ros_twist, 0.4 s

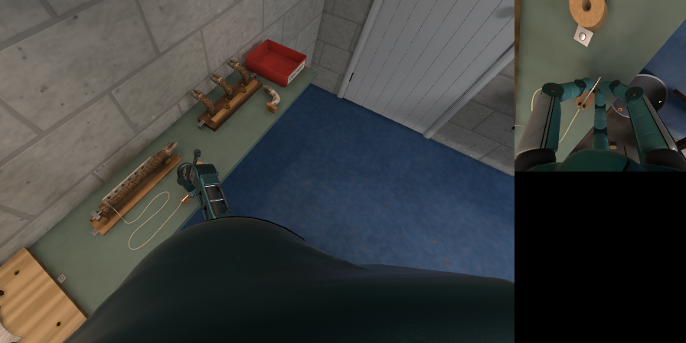R 526 116 29, 11 8 -99, -77 -62 -13, 10, tips 0 -22 152, 8 4 152, -8 4 152. Base. Head -15 61. Camera 94 -17 851, 47 -12 -87, -25 -97 0

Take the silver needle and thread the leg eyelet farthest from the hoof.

twist: {linear: {x: 0.005, y: 0.002, z: -0.022}, angular: {x: -0.01, y: -0.02, z: -0.01}}
gripper: {position: 0.009}
thumb: {thumb_x: 0.000, thumb_y: 0.000, thumb_z: 0.000}
index: {index_x: 0.000, index_y: 0.000, index_z: 0.000}
middle: {middle_x: 0.000, middle_y: 0.000, middle_z: 0.000}
cmd_vel: {linear: {x: 0.000, y: 0.000}, angular: {z: 0.000}}
head: {pan: 0.00, tilt: 0.00}
